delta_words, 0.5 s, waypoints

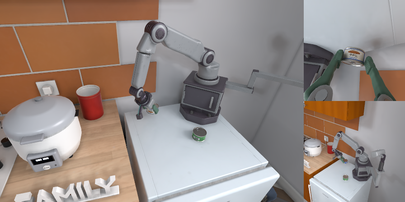R 2 545 732, 28 80 52, -85 -5 53, 58. Camera 627, 1 56 83, 100 -2 0

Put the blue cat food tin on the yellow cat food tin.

R left 64 up 146 near 6 tipnear 17 cw 13 tipleft 23 close 10
